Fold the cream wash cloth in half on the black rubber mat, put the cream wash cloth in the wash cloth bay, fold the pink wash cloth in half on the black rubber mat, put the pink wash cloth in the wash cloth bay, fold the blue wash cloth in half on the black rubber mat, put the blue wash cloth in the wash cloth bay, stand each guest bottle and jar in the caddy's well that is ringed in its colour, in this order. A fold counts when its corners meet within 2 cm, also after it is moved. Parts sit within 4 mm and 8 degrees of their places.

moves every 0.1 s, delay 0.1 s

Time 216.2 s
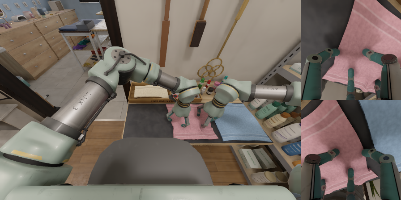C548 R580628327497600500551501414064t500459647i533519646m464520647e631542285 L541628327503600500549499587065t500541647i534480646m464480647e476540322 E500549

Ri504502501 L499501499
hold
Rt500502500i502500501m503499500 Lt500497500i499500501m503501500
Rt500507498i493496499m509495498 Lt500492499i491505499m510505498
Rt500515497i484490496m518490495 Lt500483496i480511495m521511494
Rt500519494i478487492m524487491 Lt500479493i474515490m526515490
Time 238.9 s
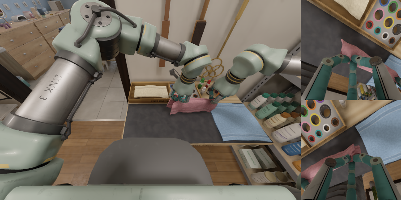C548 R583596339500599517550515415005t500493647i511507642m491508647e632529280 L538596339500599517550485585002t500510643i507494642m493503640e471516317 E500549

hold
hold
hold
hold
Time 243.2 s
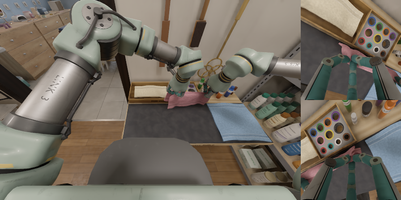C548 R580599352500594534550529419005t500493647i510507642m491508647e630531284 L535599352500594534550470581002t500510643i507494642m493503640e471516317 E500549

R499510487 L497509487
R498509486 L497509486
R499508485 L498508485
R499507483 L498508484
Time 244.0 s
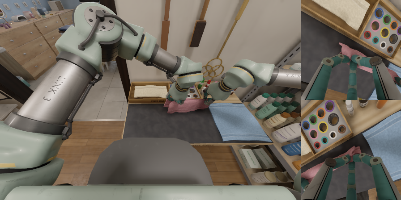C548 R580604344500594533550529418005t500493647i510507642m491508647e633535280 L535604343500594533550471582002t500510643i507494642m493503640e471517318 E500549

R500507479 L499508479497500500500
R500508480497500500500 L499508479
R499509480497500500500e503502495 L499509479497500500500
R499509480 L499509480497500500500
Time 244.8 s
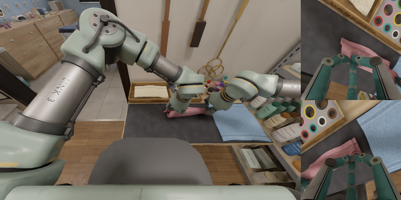C548 R580610332500596527550524417005t500493647i510507642m491508647e636537276 L535610332500596528550476583002t500510643i507494643m493503640e473520318 E500549

R500510485497500500500 L499510485497500500500
R500510486497500500500 L499510486497500500500
R500510487 L499510487497500500500
R499510488497501500500 L499510488
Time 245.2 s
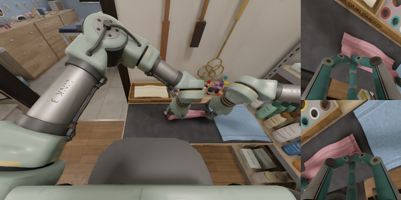C548 R580614328500597525550521416005t500493647i510507642m491508647e636539275 L535614327500597525550478584002t500510643i507494643m493503640e473522319 E500549

R499510488 L498509489498500500500
R499510489497500500500 L498509490498500500500
R500509490 L498509491498500500500
R500508492498500500500 L499509492498500500500
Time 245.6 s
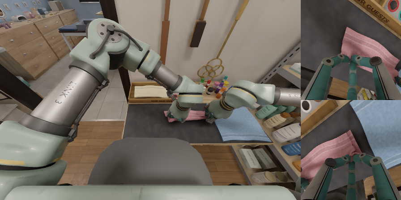C548 R580617324500598522550519415005t500493647i510507642m491508647e637540275 L535617324500597522550480584002t500510643i507494643m493503640e474524320 E500549

R500508493498500500500 L499508493498499500500
R499508494 L499508493498499500500
R499507494 L498507494
R499507494499500499500 L498507494498500500500
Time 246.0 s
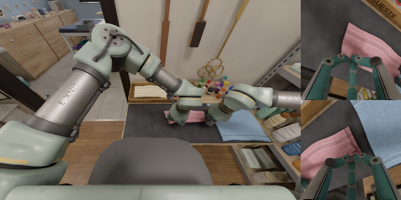C548 R580620322500598520550517415005t500493647i510507642m491508647e637541275 L535620322500598520549482585002t500510643i507494643m493503640e474527320 E500549

R499506495 L498506495
R500506495498500500500 L499506495
R500505496 L499505496499500500500
R500504496 L499505496
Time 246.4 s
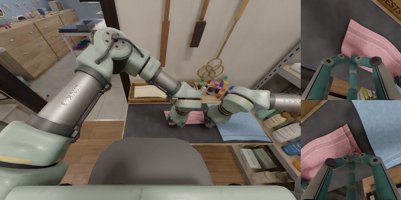C548 R580623321500598519550516415005t500493647i510507642m491508647e637542275 L535622321500598519550484585002t500510643i507494643m493503640e475528320 E500549

R500504497 L499504496
R499503497 L499504497
R499503498 L499503497
R499502498499500499500 L499502498499500500500
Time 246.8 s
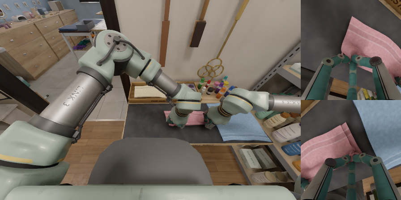C548 R580624320500598518550516415005t500493647i510507642m491508647e637543275 L535624320500598518550484585002t500510643i507494643m493503640e475530321 E500549

hold
R500499499
R500498499500500500500 L499498499500500500500
R500498499
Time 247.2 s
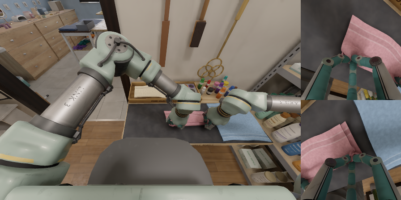C548 R580625320500599517550514415005t500493647i510507642m491508647e637543276 L535625320500599517550485586002t500510643i507494643m493503640e475530321 E500549

hold
R499500499501500500500 L498500499501500500500
R499502498502500500500 L498502498502500500500
L498503498
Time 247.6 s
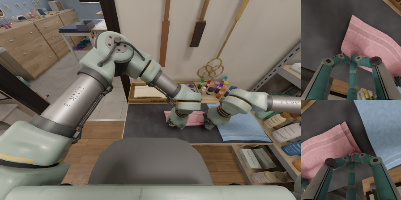C548 R580625320500598518550515415005t500493647i510507642m491508647e637543276 L535624320500598518550485585002t500510643i507494643m493503640e475530321 E500549

hold
R500500498
hold
hold
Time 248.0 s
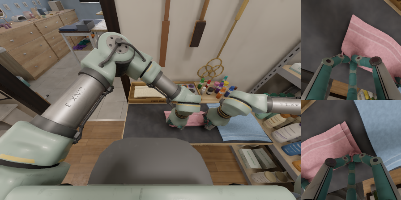C548 R580626320500598519550516415005t500493647i510507642m491508647e637544275 L535625320500598519550483585002t500510643i507494643m493503640e476530321 E500549

hold
Rt500529479m533478469 Lt500480487i475517478m525508482
Rt500518487i484490489m523483480 Lt500488493i484512487m516503490
Rt500495497i501499500m502496495 Lt500506500i503501499m497492501
Rt500479500i514507504m485506499 Lt500518504i517492504m483484506
Rt500478500i515509504m482508500 Lt500521504i520491504m480481506
Rt500480501i515510504m481510501 Li519491504m480483506
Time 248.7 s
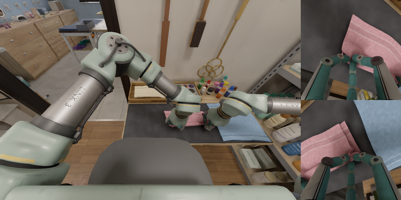C548 R580626320500598519550516415020t500481646i517509644m486509645e637544275 L535625320500598519550484585019t500520645i514491644m486495643e476530321 E500549

Rt500492500i507504502m491505501 Lt500506501i509496502m491493502
Rt500499500m498501501 Li502499501m498498501
Li499500500m501501500
Ri499500500
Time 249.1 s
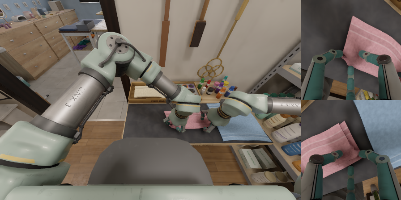C548 R580626320500598519550516415045t500469646i527515647m473515647e637544275 L535625320500598519550484585045t500531647i526485647m473484647e476530321 E500549

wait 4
R501493499500501500500t500499500i501500500m499501500 L498494499501499500500t500501500i501500500
R502488499500503500500t500498500i503501500m498501500 L496489498501497499500t500502500i503499500m498499500
R504484499500505501500 L494484499500495499500
R504483499500507501500t500497500i503502500m498502500 L493483499500493498500t500503500i503498500m497499500
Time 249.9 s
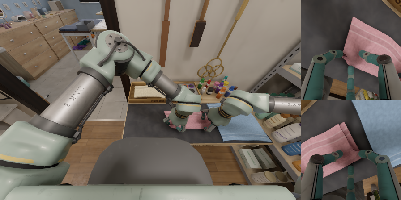C548 R581623319500598519548516414048t500468646i528516647m472516647e638543274 L534623319500598520548483586048t500532647i528484647m472484647e475529320 E500549

R503484501499509502500i502501500 L493484501499492498500m498499500
R503485502498510502500t500498500i502501500m498501500 L493485502498490498500t500502500i502499500m498499500
R502486505497512502500e499492502 L493486505497488498500
R502486506496513502500t500499500 L494486506496486498500
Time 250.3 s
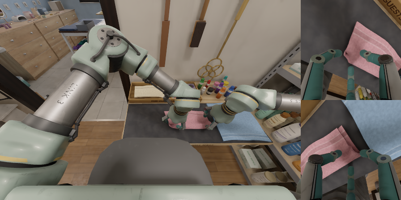C548 R582619320500599517539516409053t500466646i530517647m470517647e638542272 L532619320500598518538484591053t500534647i530483647m470483647e471526321 E500549

R502486507496514502500 L494487507496486498500
R501487507496514501500 L494487506496486498500
R501487507497514501500 L494488506496486498500
R501488507497514501500 L495488507496486498500
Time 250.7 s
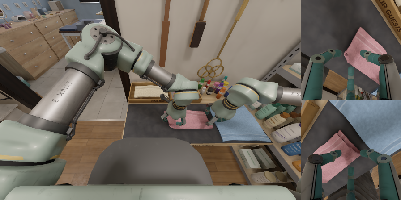C548 R583616323500599513524512404054t500465646i530517647m470517647e637540274 L530615322500599513524487596053t500535647i530483647m470483647e467526322 E500549

R501489507497514502500 L496489508497486498500
R500489508497513502500 L496490507497487498500
R500490507497512501500 L496491507497488499500
R500492507497510501500 L497492506497490499500
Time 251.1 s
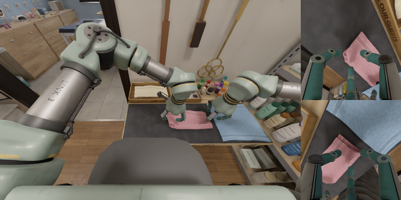C548 R584613325500600509510509401054t500465646i530517647m470517647e636539276 L529612325500600510509490599053t500535647i530483647m470483647e464526322 E500549

R500493505498509500500 L497493505498491499500
R500494504498507500500 L498494504498493499500
R500496502499505500500
hold
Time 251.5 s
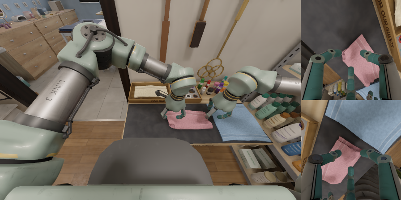C548 R584611327500600507501507400054t500465646i530517647m470517647e635538277 L529611327500600507500493600053t500535647i530483647m470483647e463526323 E500549

L499499500500499500500
hold
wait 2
R496501496501500500500 L502501496501500500500
R493503493502500500500 L506503492502500500500
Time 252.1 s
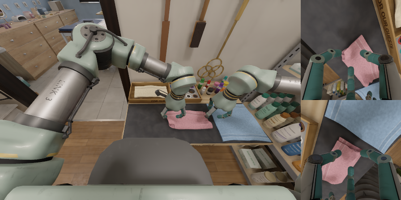C548 R584611327500600507500507400054t500465646i530517647m470517647e635538277 L529611327500600507500493600053t500535647i530483647m470483647e463526323 E500549

R490506489503500500500 L511506488503500500500
R488508486503500500500 L514509485503500500500
R487511484503500500500 L516511483504500500500
R486512483504500500500 L517513483504500500500
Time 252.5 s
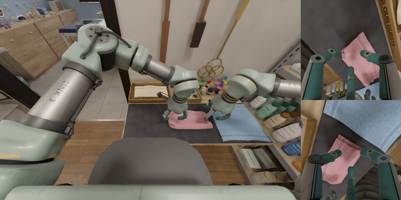C548 R581613324500600510500510400054t500465646i530517647m470517647e636540277 L533613324500600510499490600053t500535647i530483647m470483647e469527322 E500549

R486513483504500500500 L517514482504500500500
R486514483504500500500 L516514483
R488515484503500500500e498506504 L513514484503500499500
R490515486502500500500 L510515486
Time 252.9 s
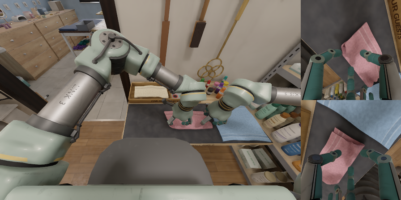C548 R577618319500599514500514401054t500465646i530517647m470517647e636542277 L538618319500599514500486599053t500535647i530483647m470483647e476530320 E500549

R492515488 L507516488502500500500
R495515490 L504516490501500500500
R497515491 L501515492
R499515493 L500514493
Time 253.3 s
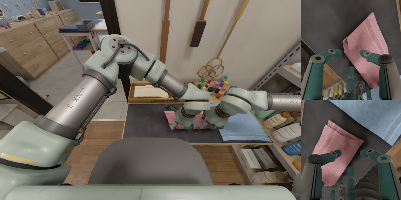C548 R575623316500599515500515401054t500465646i530517647m470517647e635544279 L540623315500599515499485599053t500535647i530483647m470483647e479533320 E500549

R499512495 L499512495
R499510497 L499510497e505505499
R499508498 L499508499e505505499
R499506499 L499506499
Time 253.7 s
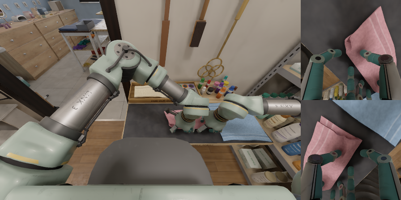C548 R575627314500599515500515401054t500465646i530517647m470517647e635546279 L540627314500599515500485599053t500535647i530483647m470483647e480535320 E500549

R499505499 L499505499
hold
hold
R500502500m499501500 Li500499500
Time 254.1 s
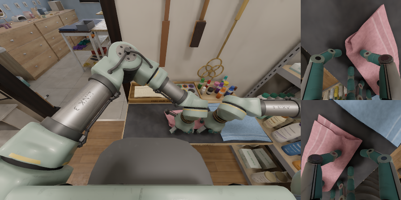C548 R575628314500599515500515401053t500465646i531517646m470517646e635546279 L540628314500599515499485599053t500535647i530483647m470483647e481536320 E500549

Lm500499500
Ri499501500
R500502500501500500500
Lm500499500
Rm499502501
Li500499500
Rt500502500i498499500m502499500 L499501500t500497499i497501500m503501500
R500502501t500509498i489494497m511494497 L499501501501500500500t500493498i493504498m507504498
R500501501501500500500t500517495i480488493m520489493 Lt500487496i484508495m516509495
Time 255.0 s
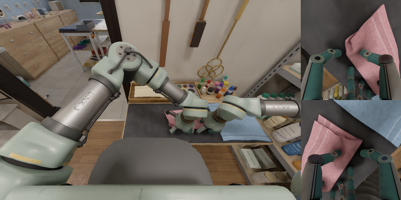C548 R575628315500599515500515401053t500466646i531518646m470517646e635546280 L541628314500599515499485599052t500533647i530483646m470483646e481536320 E500549

R500501503502500500500t500525489i469482484m531482484 L499500502502500500500t500479492i475514488m525514488
R499499502t500519492i478487489m522488489 L499499502502500500500t500481492i478513489m522513489
R499498501503500500500t500490505i512507507m488507507 L499498501t500507504i508495505m492495505
R499498501t500486508 L499498501503500500500t500510506i511494508m489494508
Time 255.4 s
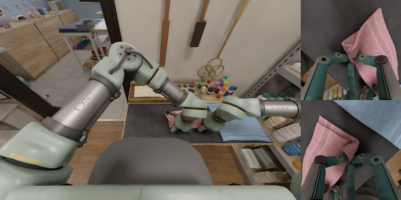C548 R575629315500599516500516401003t500485640i506504636m495504636e635547279 L540629315500599517499483599006t500515640i508495637m492495637e481536319 E500549

R499498502503500500500t500485508i521512511m478512511 L499498502t500505504i507496506m494496506
R499499503t500496502i506503503m493503503 L499499503503500500500t500495499i495503499m505503499
R499500502503500500500m497501502 L499499503503500500500t500493498i493504498m507504498
R499501502503500500500t500465499i499499501m501499501 L499499503503500500500t500496499i496503499m504503499
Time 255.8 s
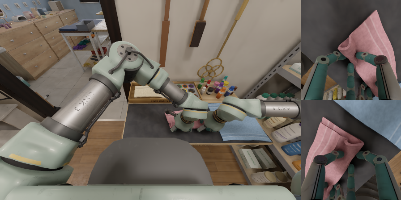C548 R575628316500598519500519402035t500473648i521513646m479513646e636547279 L540629316500598519500481598021t500521645i515491644m485491644e482535319 E500549

R499501503504500500500t500473499 L499499502503500500500t500500501i501499501m498499501
R500502504504500500500t500487498i497497500m503497500 L499499502503500500500t500503502i505497503m494497503
R500502504504500499500t500509498 L499500502504500500500m493496504e501503500
R499502504504500500500t500511500i496496500m504496500 L499500503504500500500t500499500i499501500m500501500e500506501
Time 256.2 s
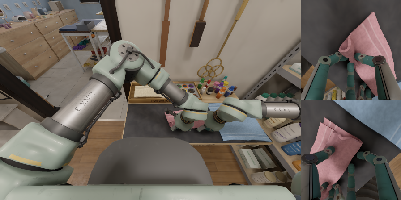C548 R575628317500597522500522403049t500451647i520513646m480513647e636547279 L540629317500597523500477597021t500520646i516491645m484491645e482535319 E500549

R499502504505500500500t500512500 L499500502504500500500t500490495i487508493m513508493e501508501
R500502504505500500500t500512500i497497500 L499500503504500500500t500481490i476514484m524515484e500506501
R500501504t500512500i497498500m502497500 L500499502t500475485i470517476m530518476e499504501
R500501504t500512500i497497500m503497500 L500498502i476514481m524515481
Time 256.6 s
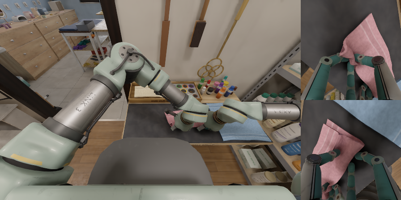C548 R575628318500596526500526404032t500466647i516510646m484511646e636548278 L540629318500596527500473596005t500513643i508495641m492495641e482536320 E500549

Rt500512500 L500498502t500480488
R500500504t500512500i497498501m503497501 L499498503t500480488
R500500504t500512500i497498501 L499498503i476514481m523514481
Rt500511500i496498501m503497501
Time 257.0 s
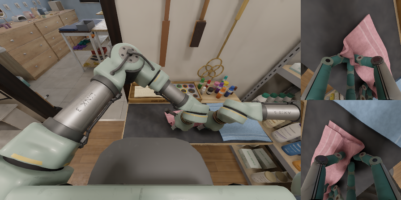C548 R575628319500596527500527404019t500479647i513508647m487509646e636548278 L541628319500596528500472596004t500512643i508495642m493495641e482536320 E500549

Rt500506499i497498500m503496500
R499500500t500503499i498498499m501498499 Lt500479488i476514480
Rt500513493i485490491m515491491
Rt500524486i473483479m526485480 Lm524515481
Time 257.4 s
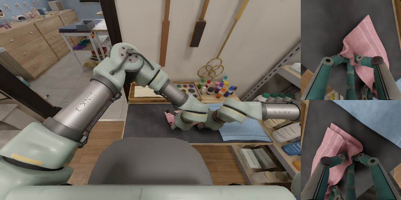C548 R575628320500596528500528404011t500484647i510507647m489506647e636548278 L541628320500596528500472596004t500512643i508495642m493495641e482536320 E500549

Rt500530480i467479469m533481470 Lt500479487i475515480m524515480
Ri469481471m532482472
Rt500528482m530483473
Ri470482473 Li475515479
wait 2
R499497499 L499496501
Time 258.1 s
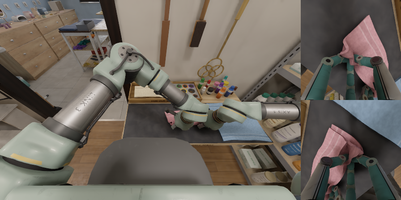C548 R575628320500596528500528404003t500487646i506504644m493504644e636548278 L540628319500596528500472596004t500512643i508495642m493494642e482536319 E500549

R500493500 L499493502
R500490502 L499489503
R500487503 L499487504
R499485504 L499485504
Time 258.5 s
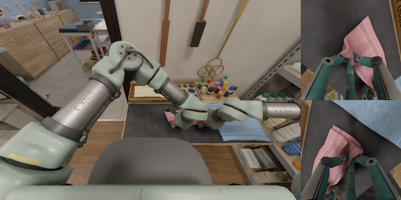C548 R575626320500596528500528404002t500488646i506504644m493504644e636547278 L540626320500596528500472596004t500512643i508495642m493495642e481535319 E500549

R499483505 L499483505
R499481506e497489502 L499482506
R499480508 L499481507
R498480508 L499481509
